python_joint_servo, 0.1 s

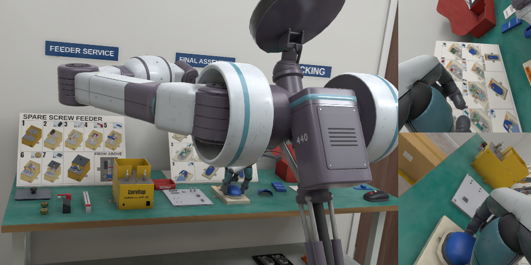R joints 116 59 -110 113 101 -34 -48, 636 -163 40, 19 1 -98, 5 100 2, 33, tips 20 21 153, 22 93 155, 9 56 79. L joints 119 37 -85 104 71 -55 -6, 787 -15 276, 40 12 -91, -32 95 -2, 3, tips 24 -42 133, 26 -75 135, 9 -54 92. Torso joints 434. Base. Camera -741 604 563, 90 -39 -19, -38 -92 9
right.servo_j([2.018, 1.029, -1.921, 1.969, 1.758, -0.595, -0.844])
right.gripper.move(0.033)
right.move_thumb(0.020, 0.021, 0.153)
right.move_index(0.022, 0.093, 0.155)
right.move_middle(0.009, 0.056, 0.079)
left.servo_j([2.073, 0.638, -1.492, 1.816, 1.241, -0.963, -0.108])
left.gripper.move(0.003)
left.move_thumb(0.024, -0.042, 0.133)
left.move_index(0.026, -0.075, 0.135)
left.move_middle(0.009, -0.054, 0.092)
torso.move(0.434)
base.move(0.000, 0.000, 0.000)

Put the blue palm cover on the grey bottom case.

right.servo_j([2.006, 1.024, -1.922, 1.960, 1.754, -0.588, -0.849])
right.gripper.move(0.017)
right.move_thumb(0.023, 0.053, 0.147)
right.move_index(0.026, 0.063, 0.148)
right.move_middle(0.009, 0.056, 0.078)
left.servo_j([2.072, 0.636, -1.492, 1.812, 1.242, -0.961, -0.110])
left.move_middle(0.009, -0.055, 0.092)
